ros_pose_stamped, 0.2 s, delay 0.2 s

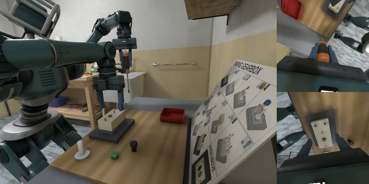R 426 -98 965, -1 0 -100, 99 -17 -1, 76. L 442 101 1109, 0 -2 -100, -99 -13 0, 29. Base. Camera 641 -580 1159, -20 94 -26, 98 20 -6
right_pose: {position: {x: 0.4256, y: -0.0984, z: 0.9650}, orientation: {x: -0.764, y: -0.645, z: 0.002, w: 0.002}}
right_gripper: {position: 0.0763}
left_pose: {position: {x: 0.4419, y: 0.1013, z: 1.1089}, orientation: {x: 0.752, y: -0.659, z: 0.007, w: 0.008}}
left_gripper: {position: 0.0288}
base: {forward: 0.0000, left: 0.0000, turn_left: 0.000}

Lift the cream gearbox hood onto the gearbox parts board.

right_pose: {position: {x: 0.4259, y: -0.0991, z: 0.9588}, orientation: {x: -0.764, y: -0.645, z: 0.001, w: 0.003}}
left_pose: {position: {x: 0.4419, y: 0.1012, z: 1.1091}, orientation: {x: 0.752, y: -0.659, z: 0.007, w: 0.008}}
left_gripper: {position: 0.0008}
base: {forward: 0.0000, left: -0.0001, turn_left: 0.000}
